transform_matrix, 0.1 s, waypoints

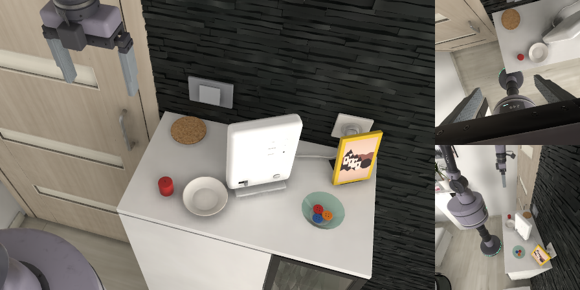R 400 -31 1506, 0 0 -100, 0 -100 0, 110. Camera -47 -372 1988, 59 17 -79, 27 -96 0
matrix: 1.000 0.000 0.000 0.400 0.000 -1.000 0.000 -0.031 0.000 0.000 -1.000 1.506; gripper: 0.110

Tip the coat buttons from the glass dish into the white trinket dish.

stay
